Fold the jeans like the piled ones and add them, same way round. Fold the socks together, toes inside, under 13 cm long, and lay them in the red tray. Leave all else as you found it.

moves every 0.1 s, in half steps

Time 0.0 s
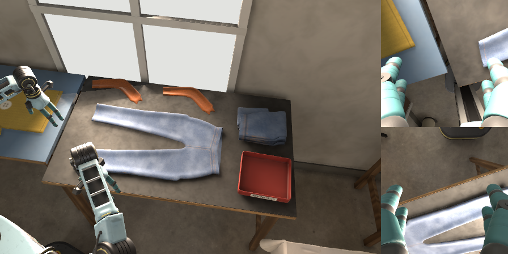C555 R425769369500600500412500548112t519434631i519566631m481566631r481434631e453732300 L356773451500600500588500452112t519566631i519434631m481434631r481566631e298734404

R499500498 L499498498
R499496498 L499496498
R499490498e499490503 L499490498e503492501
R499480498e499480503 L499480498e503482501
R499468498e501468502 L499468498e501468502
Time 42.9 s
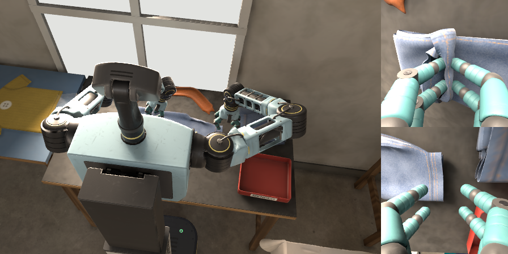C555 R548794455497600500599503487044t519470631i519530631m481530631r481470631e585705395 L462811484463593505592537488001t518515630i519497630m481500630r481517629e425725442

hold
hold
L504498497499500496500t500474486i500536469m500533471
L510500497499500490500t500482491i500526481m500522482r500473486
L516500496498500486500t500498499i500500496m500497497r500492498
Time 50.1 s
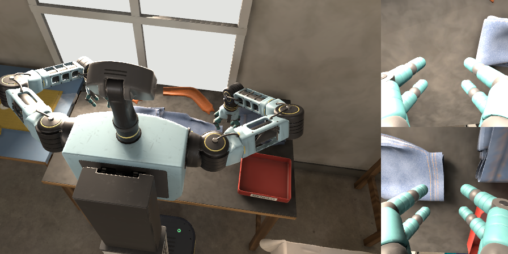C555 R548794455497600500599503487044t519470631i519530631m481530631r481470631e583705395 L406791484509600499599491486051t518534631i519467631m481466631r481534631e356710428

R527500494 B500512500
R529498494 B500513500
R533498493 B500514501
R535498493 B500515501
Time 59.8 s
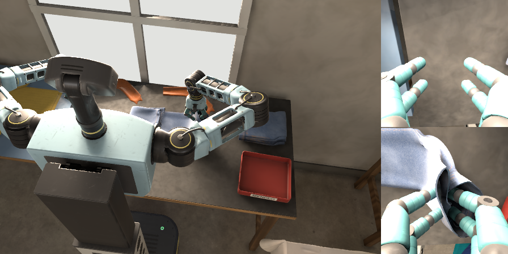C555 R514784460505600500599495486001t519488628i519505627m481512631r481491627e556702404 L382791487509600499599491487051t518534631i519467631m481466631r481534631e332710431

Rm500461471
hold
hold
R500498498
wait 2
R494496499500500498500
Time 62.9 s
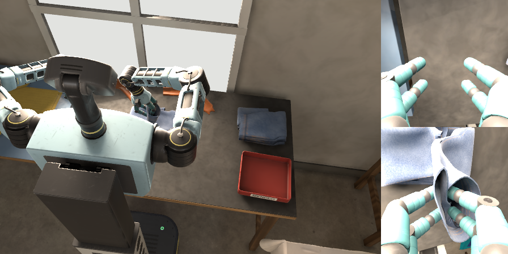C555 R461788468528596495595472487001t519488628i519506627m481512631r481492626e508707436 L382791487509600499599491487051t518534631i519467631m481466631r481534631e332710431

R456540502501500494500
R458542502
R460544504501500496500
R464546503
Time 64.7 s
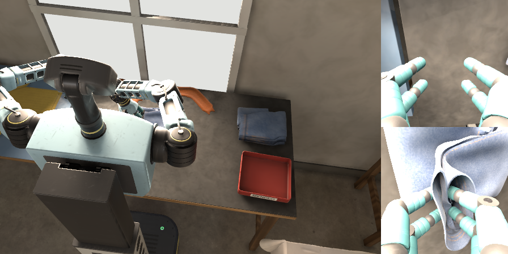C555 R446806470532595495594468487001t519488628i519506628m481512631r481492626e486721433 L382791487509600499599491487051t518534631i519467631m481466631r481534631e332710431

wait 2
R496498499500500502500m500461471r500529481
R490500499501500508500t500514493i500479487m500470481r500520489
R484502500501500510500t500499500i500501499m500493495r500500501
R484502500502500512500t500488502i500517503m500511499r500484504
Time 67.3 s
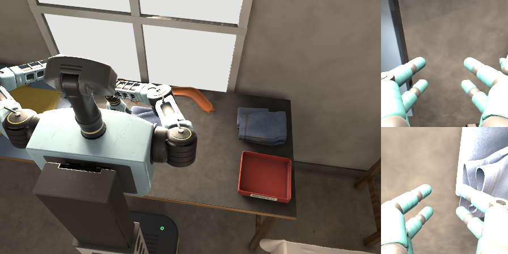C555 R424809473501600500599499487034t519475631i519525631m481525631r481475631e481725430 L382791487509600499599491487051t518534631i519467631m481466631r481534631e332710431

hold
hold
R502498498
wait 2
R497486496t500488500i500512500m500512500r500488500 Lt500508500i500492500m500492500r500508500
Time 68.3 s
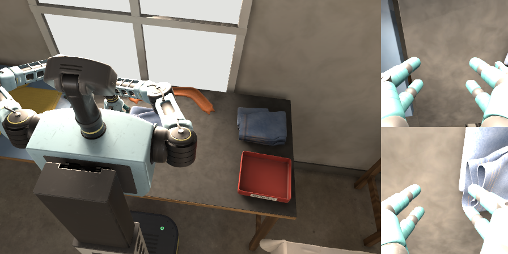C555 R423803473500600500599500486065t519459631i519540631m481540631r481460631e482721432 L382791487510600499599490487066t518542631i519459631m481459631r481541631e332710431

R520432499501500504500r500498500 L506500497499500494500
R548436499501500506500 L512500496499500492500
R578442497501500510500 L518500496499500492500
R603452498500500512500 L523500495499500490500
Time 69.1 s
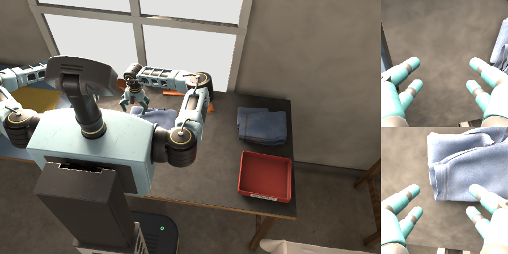C555 R445787473489599502599511487066t519459631i519541631m481541631r481458631e517711433 L388791487519598497597481487067t518542631i519459631m481459631r481542631e333712432

R607504499500500516500 L559504490498500486500
R609506499501500518500 L569504490498500484500
R609508499502500518500 L577506487498500484500
R607510499503500520500 L583506486498500484500
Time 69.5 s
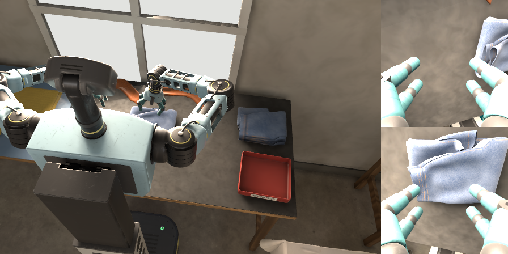C555 R465788474478598503597522487066t519459631i519541631m481541631r481458631e534712425 L400792485528596496595471487067t518542631i519459631m481459631r481542631e336714434

R601514498503500520500 L585508486498500484500
R596522495503500522500e563510443 L585512486498500482500
R590530495503500522500 L585518486499500482500
R580536495503500522500 L581520487499500482500
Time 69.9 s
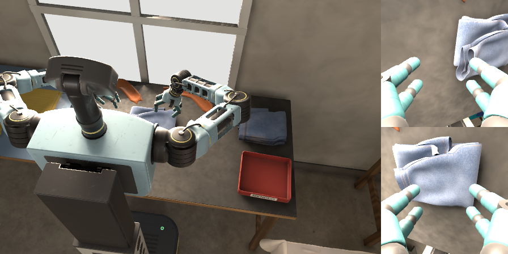C555 R482791474466594505593534488066t519459631i519541631m481541631r481458631e547714415 L415794483537593495592462487067t518542631i519459631m481459631r481542631e341718437

R566540495503500520500 L573522486498500486500
R550534495502502516500 L557518488498500488500
R534526495502500512500 L541514490
R520514497 L522508495501500494500
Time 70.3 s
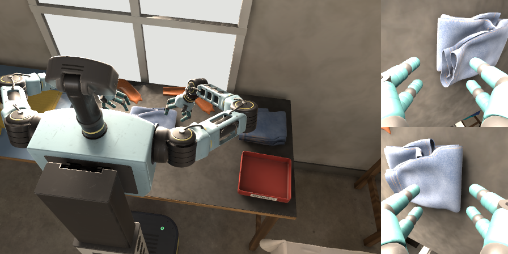C555 R492797473456590506589544488066t519459631i519541631m481541631r481458631e551718408 L426798482544590493589456488067t518542631i519459631m481459631r481542631e346721439

R508506497
L502500498
hold
hold
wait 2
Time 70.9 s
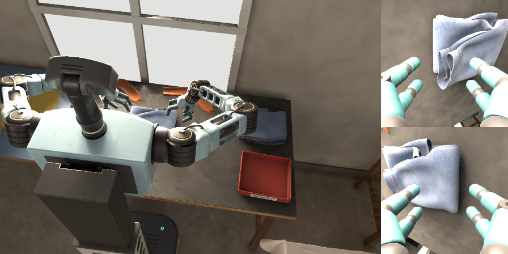C555 R493798473455589506588545488066t519459631i519541631m481541631r481458631e551718408 L428798481545589494588454487067t518542631i519459631m481459631r481542631e347722440

R496500499
hold
hold
R498498498
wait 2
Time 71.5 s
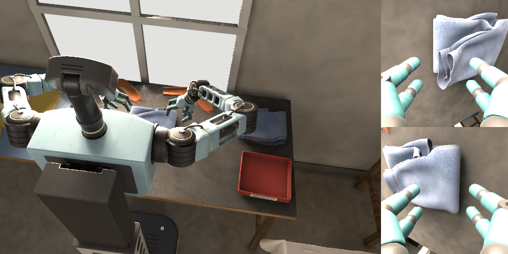C555 R492798473455589506588545488066t519459631i519541631m481541631r481458631e551719408 L428798481545589494588454487067t518542631i519459631m481459631r481542631e347722440

R495502497 L505502495
R489506495 L511508492
R483514494 L521516489
R477522495 L528522486
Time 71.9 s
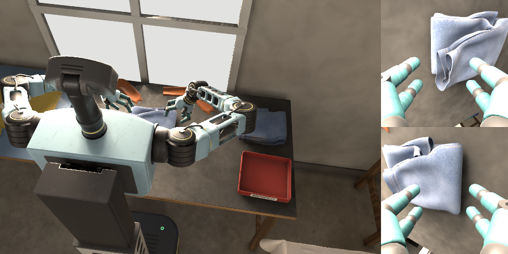C555 R490800473455589506588545488066t519459631i519541631m481541631r481458631e550719409 L430800480545589494588454487067t518542631i519459631m481459631r481542631e348723440

R475532495 L532530483e528510512
R475538493 L530538484
R477544495 L526544486
R481548495 L521548489
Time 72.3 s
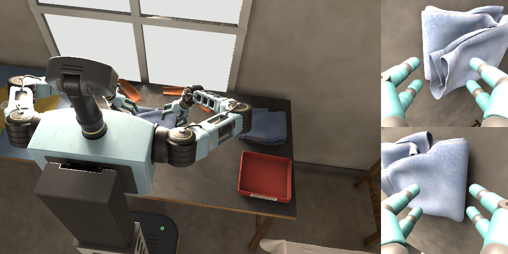C555 R487806472455589506588545488066t519459631i519541631m481541631r481458631e548722411 L435806478545589493588454487067t518542631i519459631m481459631r481542631e353725442

R487546496 L513546492
R492542497 L509544495
R496534499 L503534495
R498526498 L501526496
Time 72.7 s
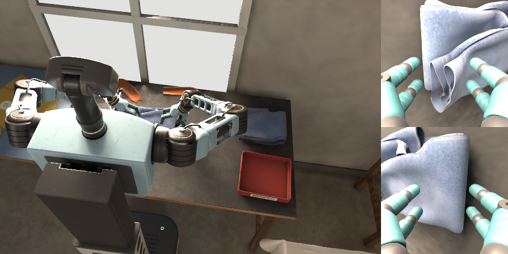C555 R485814472455589506588545488066t519459631i519541631m481541631r481458631e544726412 L437814478545589493588454488067t518542631i519459631m481459631r481542631e356729441

R500514498 L500514498
L500506498
hold
hold
R498502498t500505500i500495500m500495500r500505500 L502502498t500495500i500506500m500506500r500494500
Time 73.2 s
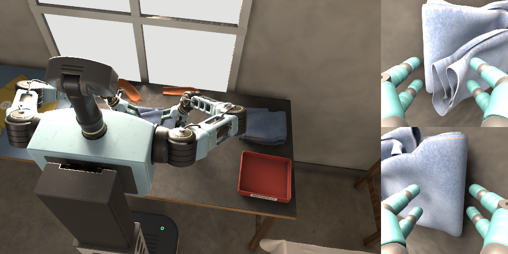C555 R485815472455589506588545488066t519459631i519541631m481541631r481458631e544727412 L437815478545589494588454487067t518542631i519459631m481459631r481542631e357730441

hold
R496502499i500495500m500495500r500505500 L504502497t500495500
R496502499t500505500i500495500m500495500r500505500 L502502498t500495500i500505500m500505500r500495500
R496502499t500505500i500495500m500495500r500505500 L502502498t500495500i500505500m500505500r500495500
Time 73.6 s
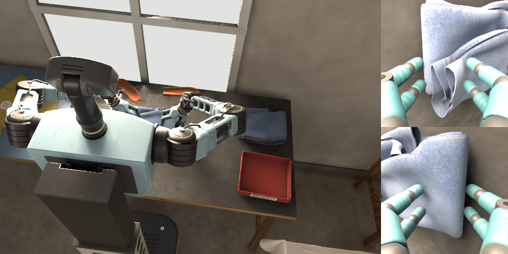C555 R484816472455589506588545488056t519464631i519536631m481536631r481464631e543728412 L437816478545589494588454488055t518536631i519465631m481465631r481536631e358731441

R496502499t500505500i500495500m500495500r500505500 L504502497t500495500i500505500m500505500r500495500
R496502499t500505500i500495500m500495500r500505500 L504502497t500495500i500505500m500505500r500495500
R496502499t500505500i500495500m500495500r500505500 L504502497t500495500i500505500m500505500r500495500
R496502499t500505500i500495500m500495500r500505500 L504502497t500495500m500505500r500495500
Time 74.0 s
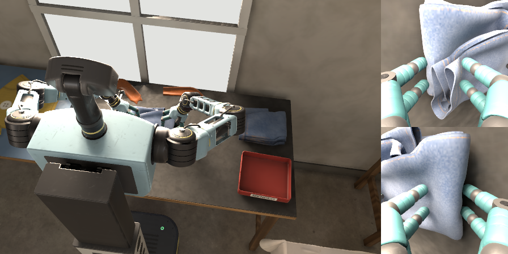C555 R484817472455589506588545488044t519471631i519531631m481531631r481469631e543728413 L438817477545589494588454487044t518530631i519470631m481469631r481531631e358731441

R496502499t500506500i500495500m500495500r500505500 L504502497t500495500i500505500m500505500r500495500
R496502499t500506500i500495500m500495500r500505500 L504502497t500495500r500495500
R496502499t500506500i500495500m500495500r500506500 L502502498t500494500i500505500m500505500r500495500
R496502499t500506500i500495500m500495500r500506500 L502504498t500494500i500504500r500495500
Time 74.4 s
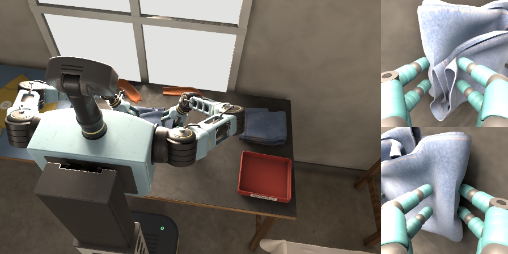C555 R483817472455589506588545488033t519477632i519526631m481526631r481475631e542728413 L438817477545589494588454487035t518525632i519474631m481473631r481526631e359731441

R496502499t500506500i500495500m500495500r500506500 L504504497t500494499i500505500m500505500r500495500
R496504499t500506500i500495500m500495500r500506500 L504504497t500494499m500505500r500495500
R496504499t500507500i500494500m500494500r500506500 L504504497t500494500i500505500r500495500
R496504499t500507500i500494500m500494500r500506500 L504504497i500505500m500505500r500494500
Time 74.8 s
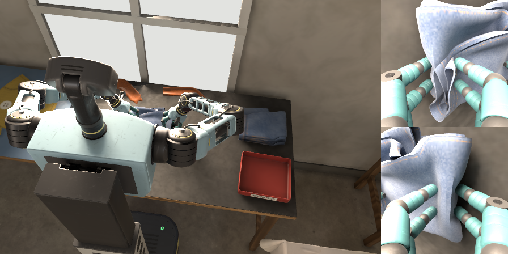C555 R483818472455589506588545488023t519483632i519522631m481522631r481481631e542729413 L439817477545589494588454487027t518520631i519477631m481476631r481523631e359732442

R496502499t500507499i500494500m500494500r500506500 L504506497t500494499i500505500r500494499
R496502499t500508499i500494500m500494500r500506500 L504506497t500498499i500505500m500505500r500493499
R496504501t500508499i500493500m500494500r500507500 L504506497t500498499i500505500m500500501r500493499
R496504501t500502499i500493499m500493499r500507499 L504506497i500506499m500499500
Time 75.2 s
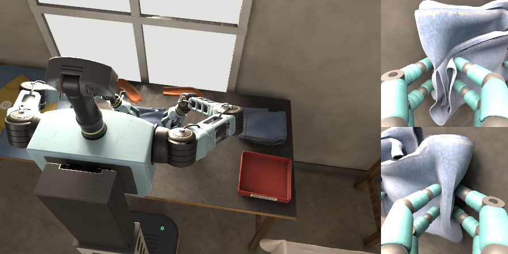C555 R482818472455589506588545488012t519489632i519518632m481517632r481487632e542729413 L440818477545589494588454487023t518520632i519480632m481479631r481520632e360732442

R496504499i500497499m500492499r500508499 L504506497i500506499r500493499
R496504499m500492499r500508499 Li500502499r500493499
Rt500510497i500488496m500489496r500512495 Lr500493499
Rt500520491i500472487m500474486r500527484 Lt500488496i500517494m500515496r500482493
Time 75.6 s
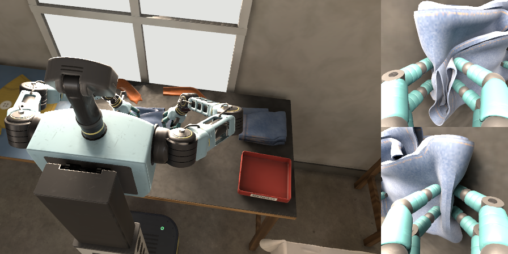C555 R482818472455589506588545488011t519489632i519516632m481515632r481488633e541729414 L440818477545589494588454488023t518519632i519480631m481478630r481518632e360732442

Rt500528483i500460474m500461473r500539471 Lt500478490i500533484m500531486r500468482
Rt500529481i500460471m500460470r500541468 L500506498t500471484i500542473m500540476r500458471
Ri500462472m500461471
R500506498m500462472 Li500536475m500533478
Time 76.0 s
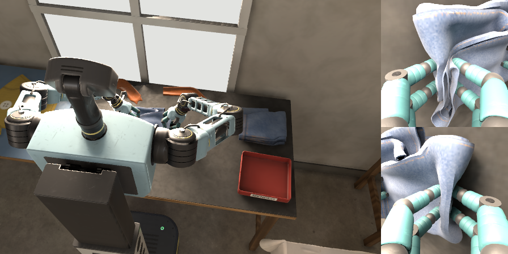C555 R481818472455589506588546488004t518492631i519511630m481511630r481491631e541729414 L441818477546589494588454487012t518516630i519488629m481488628r481515631e361732442

Li500535476m500531479
Lm500531480
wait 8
R500500498 L495502497
R500494498 L495496497
R500484498 L496486499
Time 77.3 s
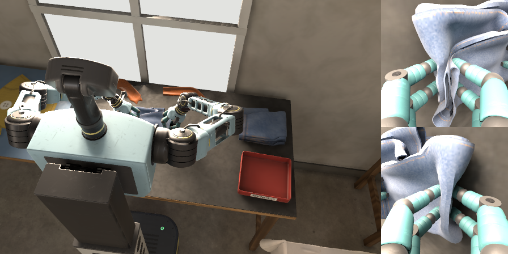C555 R481817472455589506588546488004t518492631i519511630m481511630r481491631e541729414 L441817477546589494588454488011t518516630i519488629m481488628r481515631e360732442

R502474498 L494476499
R502462498 L494462499
R504454497r500539469 L496454499
R504450497i500463473 L496448499
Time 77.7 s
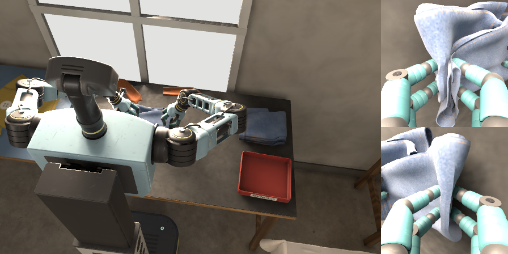C555 R481811473455589506588546488003t518492631i519511630m481511631r481491631e544726413 L440811477545589494588454488010t518515630i519489629m481489628r481514631e358729442

R504448497 L496446499
R504446497 L494446499
R504446497e514470498 L494446501
R502446498 L494446499
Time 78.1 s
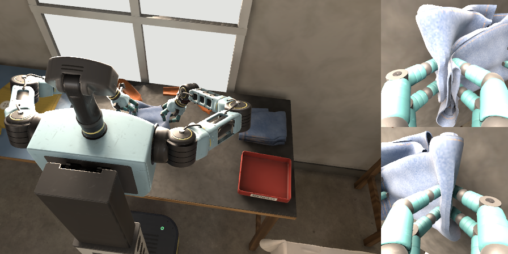C555 R481803472455589506588545488004t518491630i519511630m481512631r481491631e547722412 L440803477545589494588454487009t518515630i519489629m481489628r481514631e355725443

R504450497 L496446501
R504452499 L496452501
R504458499 L496458499
R504466499 L496468499
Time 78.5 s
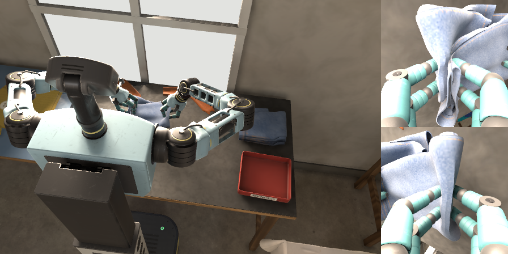C555 R482795472455589506588546488003t517492630i519511630m481512631r481491631e549718411 L440795477545589494588454487009t518515630i519489629m481489628r481514631e353721443

R502474498 L494476499
L494484501
hold
hold
